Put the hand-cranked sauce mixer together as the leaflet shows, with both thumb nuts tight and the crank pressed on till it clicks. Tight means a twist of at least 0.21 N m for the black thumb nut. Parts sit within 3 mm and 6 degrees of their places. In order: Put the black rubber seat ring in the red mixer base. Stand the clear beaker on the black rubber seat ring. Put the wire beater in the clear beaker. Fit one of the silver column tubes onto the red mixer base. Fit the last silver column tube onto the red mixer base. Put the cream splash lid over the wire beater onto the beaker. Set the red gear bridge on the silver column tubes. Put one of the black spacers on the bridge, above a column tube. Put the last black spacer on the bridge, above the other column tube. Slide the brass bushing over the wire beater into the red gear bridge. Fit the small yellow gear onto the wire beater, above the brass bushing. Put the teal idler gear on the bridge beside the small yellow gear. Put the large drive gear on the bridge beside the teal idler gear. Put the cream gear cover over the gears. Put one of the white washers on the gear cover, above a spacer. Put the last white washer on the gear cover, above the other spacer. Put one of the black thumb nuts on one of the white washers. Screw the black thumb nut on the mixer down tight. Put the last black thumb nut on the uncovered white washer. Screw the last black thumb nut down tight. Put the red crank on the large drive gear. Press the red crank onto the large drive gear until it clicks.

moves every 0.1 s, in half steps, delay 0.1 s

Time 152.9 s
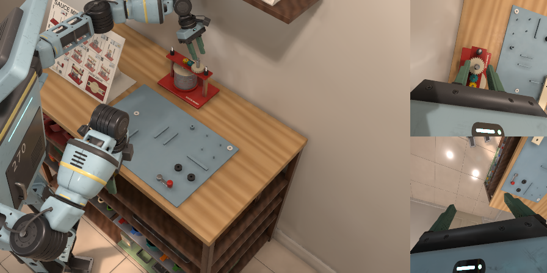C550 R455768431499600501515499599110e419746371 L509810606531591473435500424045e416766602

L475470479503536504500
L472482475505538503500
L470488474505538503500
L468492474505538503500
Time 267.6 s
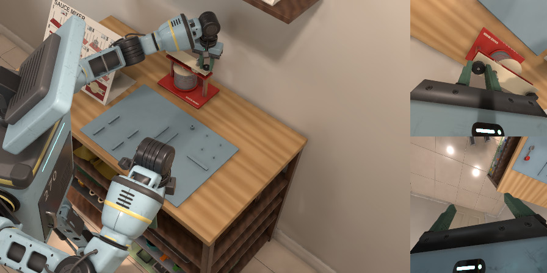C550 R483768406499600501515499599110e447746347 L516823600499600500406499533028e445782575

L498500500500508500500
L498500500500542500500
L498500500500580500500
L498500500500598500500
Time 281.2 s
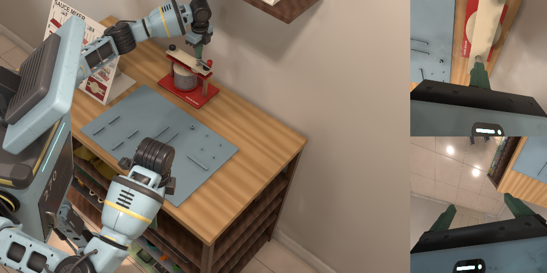C550 R483768406500600501515499599110e447746347 L508813607499600500563500578000e437774583

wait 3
L500502500
L500504500
L500510500
L500514500
L500516500
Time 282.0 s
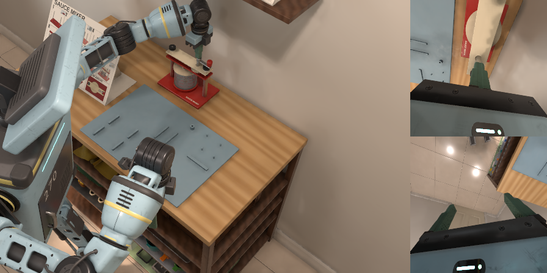C550 R483768406500600501515499599110e447746347 L508814607499600501563500578000e437774583

L502522500
L504528499
L506532497
hold
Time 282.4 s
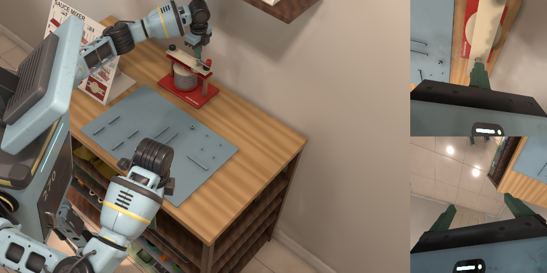C550 R483768406500600501515499599110e447746347 L507814608500600501562499578000e436774583

hold
L506520497
L506508497
L506500497
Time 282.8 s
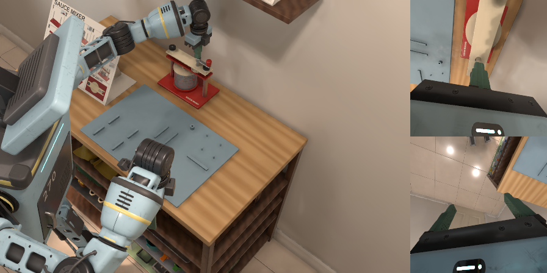C550 R483769406499600501515499599110e447746347 L507814607499600501563499578000e436775583

L504492497498500500532
hold
L500496500
hold
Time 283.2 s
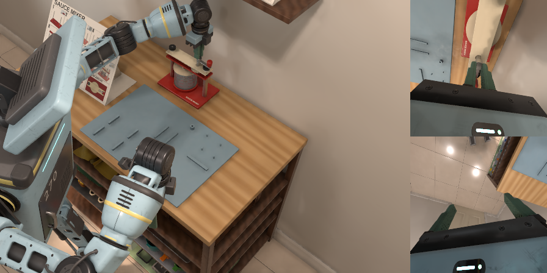C550 R483768406500600501515499599110e447746347 L508813607499600500563500578019e437774582

hold
L500500500
hold
L500502500
L500506500
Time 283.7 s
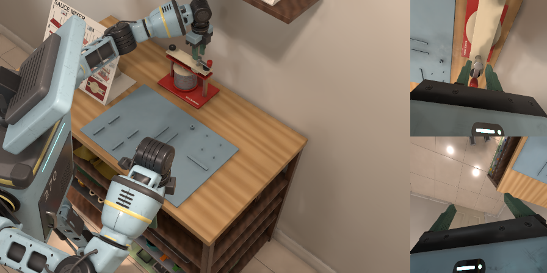C550 R483768406500600501515499599110e447746347 L508813607499600500563500578032e437774582

L500520500
L500528500
L500522500
hold
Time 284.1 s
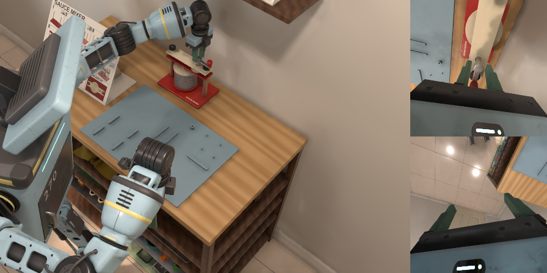C550 R483768406500600501515499599110e447746347 L508816607499600500563500578032e437775583

hold
L500500500500500498468
hold
hold
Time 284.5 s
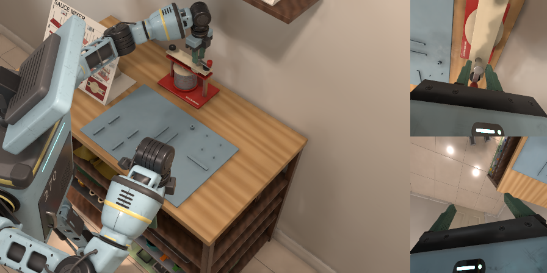C550 R483768406500600501515499599110e447746347 L508817607500600500563500578031e436776583

hold
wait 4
L500498500
L500494500
L500492500
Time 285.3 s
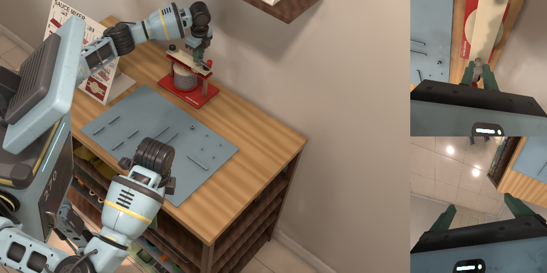C550 R483768406500600501515499599110e447746347 L508817607500600500563500578021e436775583

L500490500
L500490500
hold
L502490498
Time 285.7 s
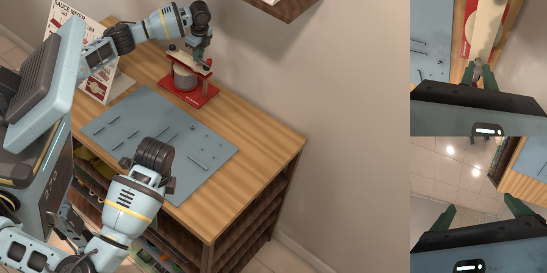C550 R483768407500600501515499599110e447746347 L508816607499600500562500578021e436775583

hold
hold
L502498498497500496500
L500502498493500491500
L502506498492502489500
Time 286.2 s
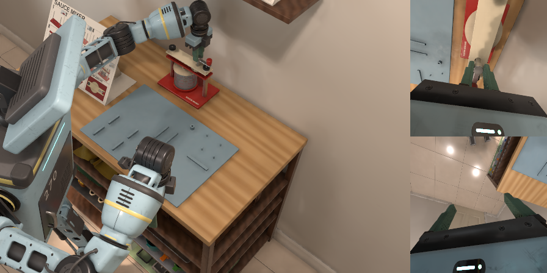C550 R483768407500600501515499599110e447746347 L508816607501600499563500578021e435775584

L502506498493500491500
L502504498495500495500
hold
L500500500498500498500
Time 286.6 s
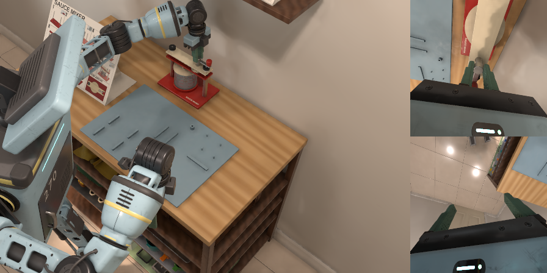C550 R483768407499600501515499599110e447746347 L508817607506600495563500578021e433775585

hold
hold
hold
L502500500
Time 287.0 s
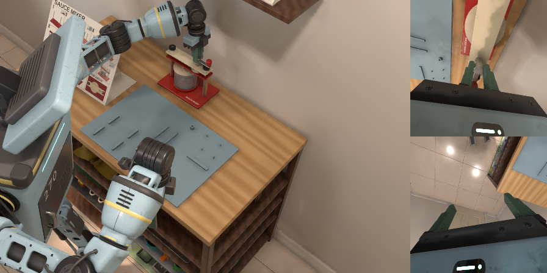C550 R483768406500600501515499599110e447746347 L508817607507600494563500578021e432775585

L502502500
hold
hold
L502502498500500500517
hold
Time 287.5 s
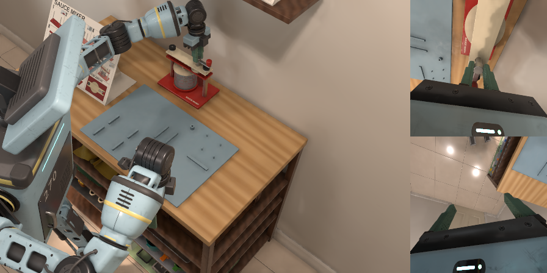C550 R483768406500600501515499599110e447746347 L508817607507600494563500578021e433775585

L500502500
hold
hold
hold
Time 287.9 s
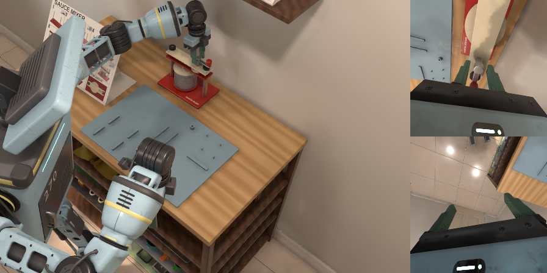C550 R483768406500600501515499599110e447746347 L508818607507600494563500578038e433776585

hold
L500478500
L500456500
L498436498
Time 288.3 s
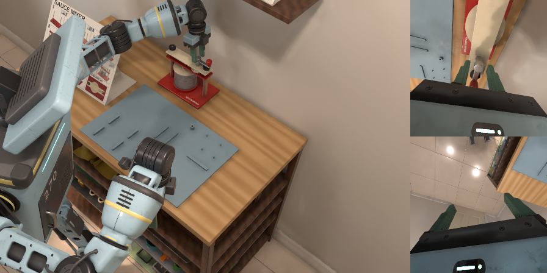C550 R483768406500600501515499599110e447746347 L508813607507600494563500578038e433774585

L495426493
L483424476
L468432458
L452450444
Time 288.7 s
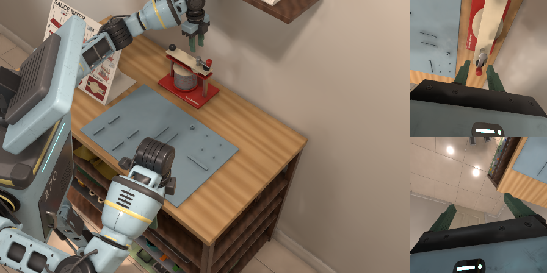C550 R484768406499600501515499599110e447746347 L504797602507600494563500578038e431770586

L447466435
L451482440
L463490453
L480496474
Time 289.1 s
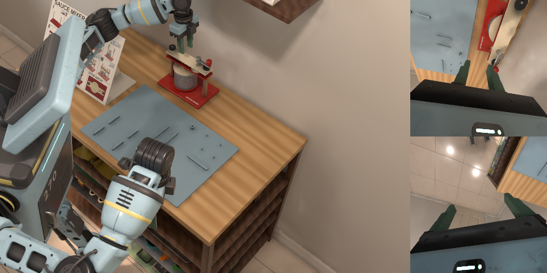C550 R483768406500600501515499599110e447746347 L495792591507600495563499578038e421767591

L495500491
L500502498
hold
L506502503
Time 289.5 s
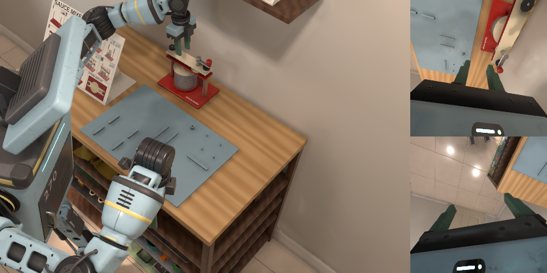C550 R483768406499600501515499599110e447746347 L493792589507600494563500578038e418765592

L542508512e548522483
L582518521
L602522524
L602522524
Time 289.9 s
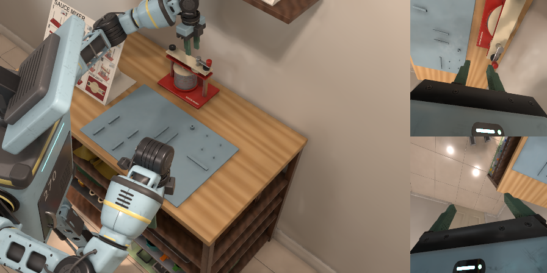C550 R483768406500600501515499599110e447746347 L508795593507600493563501578038e435771584

L581516519
L563512516
L557512517
L546510512
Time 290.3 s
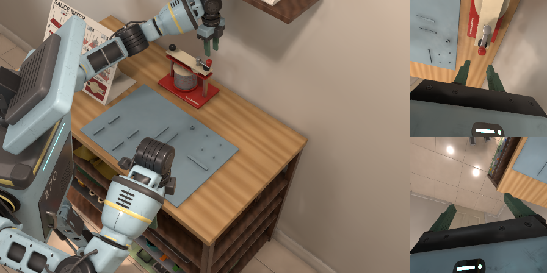C550 R483768406500600501515499599110e447746347 L522798596506600493563502578038e449769575

L525506507
hold
hold
hold
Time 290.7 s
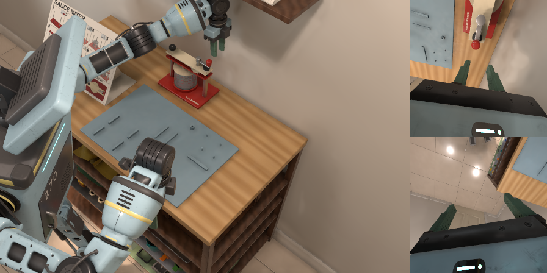C550 R483768406500600501515499599110e447746347 L526799597506600494563501578038e456764568

hold
L484496488500500500522
L465490477
L450488471
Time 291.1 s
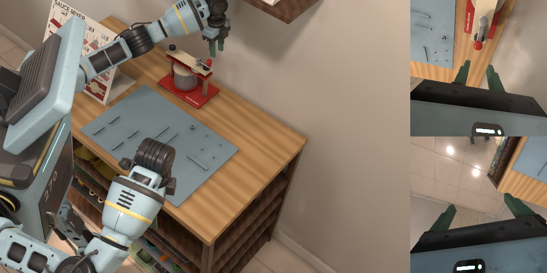C550 R484768406499600501515499599110e447746347 L524798595507600494563500578045e454766570

L438486462e425522555
L429488453e415506558
L420490446e410498553
L418492445e411484546
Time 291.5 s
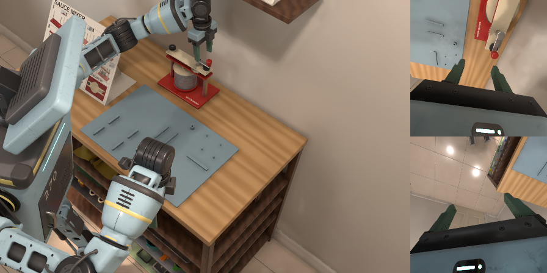C550 R483768406499600501515499599110e447746347 L510795587507600495563499578060e438771582

L427492453e424478535
L445500463
L473498479
L491502493
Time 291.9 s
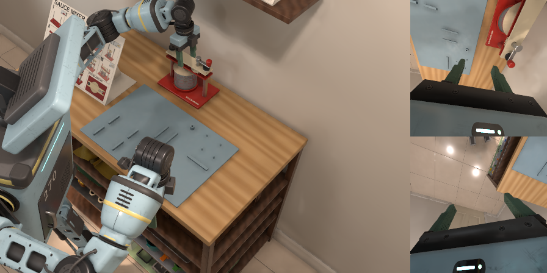C550 R483768406500600501515499599110e447746347 L497794578507600495563499578060e422767590

hold
L500500502500500500500
hold
hold
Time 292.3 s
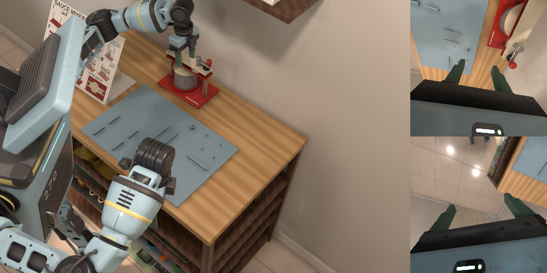C550 R483768406499600501515499599110e447746347 L496794578507600494563500578060e421767591

hold
hold
hold
hold
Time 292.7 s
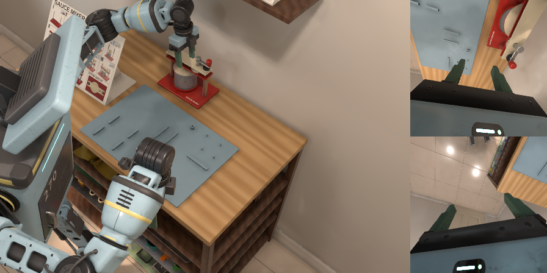C550 R483768406500600501515499599110e447746347 L496794578507600494563500578060e421767591

hold
hold
hold
hold
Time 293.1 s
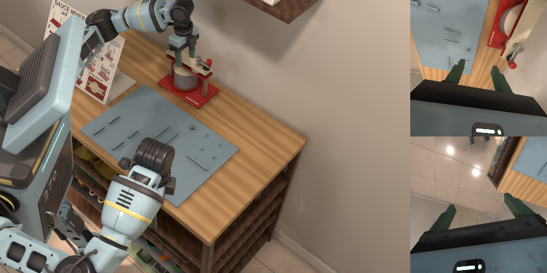C550 R483768406500600501515499599110e447746347 L496794578507600494563500578060e421767591

done
